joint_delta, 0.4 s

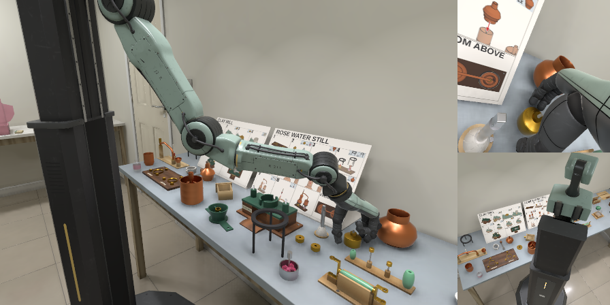R joints 11 25 60 20 -52 -34, 724 -47 26, 0 0 -100, 96 27 0, 65, tips 20 14 149, 31 98 150, 8 98 150, -14 49 80. Torso joints 724. Base. Camera 428 -776 486, -9 96 -27, 100 9 -1

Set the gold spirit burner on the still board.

R500499501500501500486t500509500i500492500m500492500r500500500 B500500500
